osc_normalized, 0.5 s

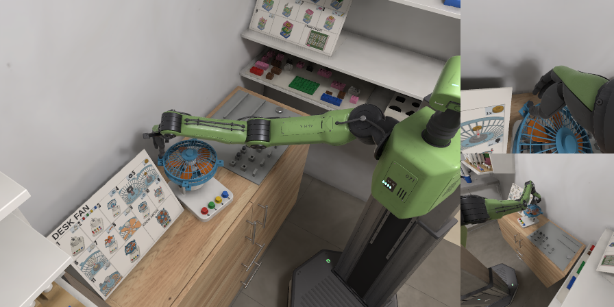R 511 -677 1019, 14 2 -99, -25 -97 -5, 27, tips 15 26 124, 24 68 125, 6 68 125, -10 40 66. Base. Camera 849 235 2041, -39 -54 -74, -82 58 1

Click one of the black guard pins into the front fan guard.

[0.005, -0.006, -0.048, 0.004, -0.005, 0.007, 0.47, -0.001, 0.016, 0.000, 0.000, 0.000, 0.000, 0.000, -0.007, 0.000, 0.000, 0.000, 0.000, 0.000, 0.000, 0.000]
